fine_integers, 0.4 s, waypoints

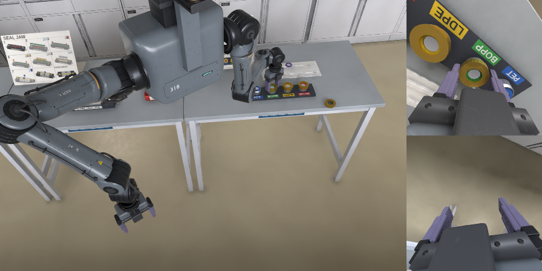R 322 -382 258, 0 0 -100, 0 -100 0, 94. L -111 588 49, 0 0 -100, -1 -100 0, 56. Base. Camera 870 -381 1265, -57 29 -77, 52 85 -6
32170,-38165,25847,-31412,-4,5,9400,-11057,58768,4902,31388,-79,-5,5649,0,0,0

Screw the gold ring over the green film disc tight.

32264,-38191,25862,-31414,-4,-1,9400,-11103,58829,5001,28966,-12231,6,4550,-42,15,-3
